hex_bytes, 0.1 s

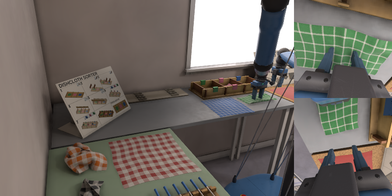R 935 533 1569, -1 100 1, -35 -1 94, 48. L 791 615 1522, 0 100 0, 94 0 34, 49. Base. Camera 629, 0 38 93, 100 0 0

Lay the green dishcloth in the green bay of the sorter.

8008008008008008007C97FD80180D7FF8007F2856800800800
